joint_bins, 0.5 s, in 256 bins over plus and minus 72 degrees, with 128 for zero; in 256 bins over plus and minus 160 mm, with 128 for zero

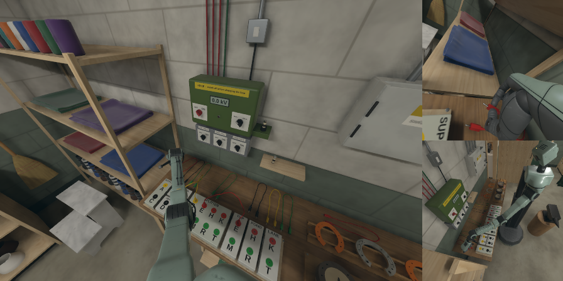R joints 48 43 55 8 -61 -18, 619 -545 69, -2 -5 -100, 84 -54 1, 0, tips 22 43 128, 25 68 131, 8 53 77, -13 50 69. Torso joints 646. Base. Head -62 38. Camera 71 -76 839, 37 -70 -62, -88 -47 0

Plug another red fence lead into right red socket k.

129 126 161 130 102 92 0 128 128 128 128 128 128 128 129 127 128 130 127 128 128 128 128 128 128
